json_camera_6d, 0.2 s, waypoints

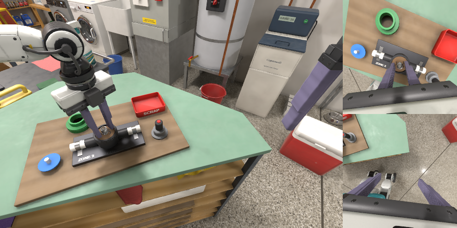R 279 16 277, 0 71 70, 100 5 -5, 128. L -207 46 487, 0 71 70, 64 -54 55, 33. Base. Camera 456, 0 -71 -70
{"right": {"position": [0.279, 0.016, 0.277], "rotation": [0.071, -0.701, 0.710, 0.997, 0.050, -0.050], "gripper": 0.128}, "left": {"position": [-0.207, 0.046, 0.487], "rotation": [-0.771, -0.447, 0.454, 0.637, -0.541, 0.549], "gripper": 0.033}, "base": [0.000, 0.000, 0.000]}

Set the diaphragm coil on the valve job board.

{"right": {"position": [0.279, 0.016, 0.277], "rotation": [0.071, -0.701, 0.710, 0.997, 0.050, -0.050], "gripper": 0.128}, "left": {"position": [-0.207, 0.046, 0.487], "rotation": [-0.771, -0.447, 0.454, 0.637, -0.541, 0.549], "gripper": 0.000}, "base": [0.000, 0.000, 0.000]}
